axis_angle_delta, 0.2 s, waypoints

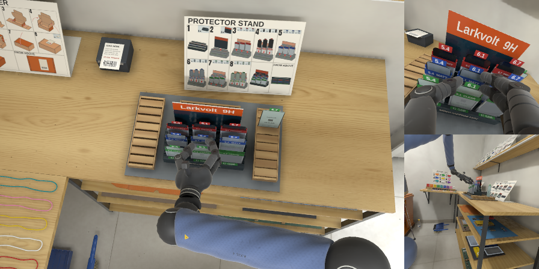R 918 -37 1040, 90 -14 -42, -3 -96 27, 37, tips 0 -31 177, 15 28 178, -15 30 178. Base. Camera 518 -47 2200, 36 0 -93, 1 -100 0

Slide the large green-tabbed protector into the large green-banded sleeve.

position: 0.0 0.0 0.0; gripper: 3.7; thumb: 0.0 0.0 0.0; index: 0.0 0.1 0.0; middle: 0.0 0.0 -0.1
base: 0.0 0.0 0.0
